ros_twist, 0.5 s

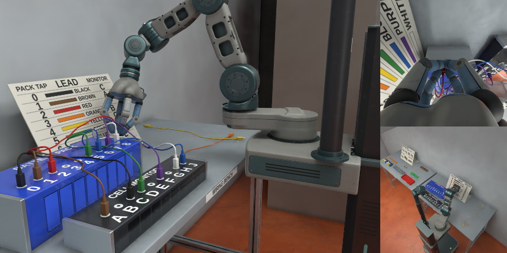R 527 256 120, -3 42 -91, -75 59 30, 5, tips 0 -8 157, 9 0 159, 0 16 156, -18 0 156. Base. Camera -119 1043 360, 45 -87 -23, -89 -46 -1

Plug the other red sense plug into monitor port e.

twist: {linear: {x: -0.006, y: 0.038, z: 0.203}, angular: {x: 0.03, y: -0.15, z: -0.37}}
gripper: {position: 0.000}
thumb: {thumb_x: 0.000, thumb_y: 0.000, thumb_z: 0.000}
index: {index_x: 0.000, index_y: 0.000, index_z: 0.000}
middle: {middle_x: 0.000, middle_y: 0.000, middle_z: 0.000}
ring: {ring_x: 0.000, ring_y: 0.000, ring_z: 0.000}
cmd_vel: {linear: {x: 0.000, y: 0.000}, angular: {z: 0.000}}
